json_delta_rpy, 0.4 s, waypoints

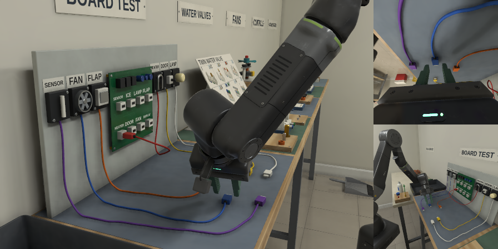R 416 -241 914, -35 -45 -82, 79 -61 -1, 33. Camera 712 402 1230, -30 -92 -24, -95 30 1

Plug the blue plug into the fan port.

{"arm": {"position": {"x": 0.0, "y": 0.0, "z": -16.8}, "rotation": {"roll": 0.0, "pitch": -0.1, "yaw": 0.3}, "grip": 0.00}}
